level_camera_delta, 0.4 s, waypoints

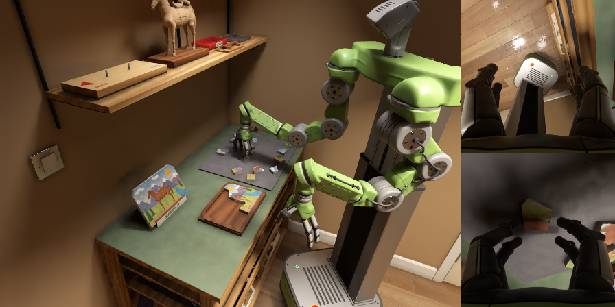R 80 831 1378, -4 100 -3, 58 0 -82, 60, tips 19 -38 146, 18 38 147, -18 38 146, -18 -37 147. L 248 771 738, 0 100 0, -64 0 77, 126, tips 18 74 147, 18 -74 147, -18 -74 147, -18 74 147. Base. Camera 1680, 1 52 85, 100 -1 0

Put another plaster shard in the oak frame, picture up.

R499511500500500500466t500515500i500485500m500485500r500515500 L500500500 B500500500
